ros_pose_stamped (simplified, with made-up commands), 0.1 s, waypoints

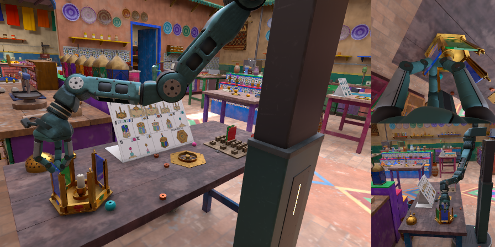R 322 480 139, 2 5 -100, 14 -99 -5, 2, tips 0 -11 152, 7 4 151, -7 4 151. Base. Camera -350 598 466, 70 -65 -29, -66 -75 6
pose: {position: {x: 0.3224, y: 0.4803, z: 0.1386}, orientation: {x: -0.997, y: -0.069, z: -0.011, w: 0.026}}
gripper: {position: 0.0018}
thumb: {thumb_x: 0.0000, thumb_y: -0.0108, thumb_z: 0.1523}
index: {index_x: 0.0075, index_y: 0.0043, index_z: 0.1512}
middle: {middle_x: -0.0070, middle_y: 0.0041, middle_z: 0.1515}
base: {forward: 0.0000, left: 0.0000, turn_left: 0.000}

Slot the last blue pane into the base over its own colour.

pose: {position: {x: 0.3224, y: 0.4803, z: 0.1320}, orientation: {x: -0.997, y: -0.070, z: -0.011, w: 0.028}}
gripper: {position: 0.0000}
thumb: {thumb_x: -0.0010, thumb_y: 0.0041, thumb_z: 0.1443}
index: {index_x: -0.0007, index_y: -0.0088, index_z: 0.1434}
middle: {middle_x: -0.0001, middle_y: -0.0069, middle_z: 0.1448}
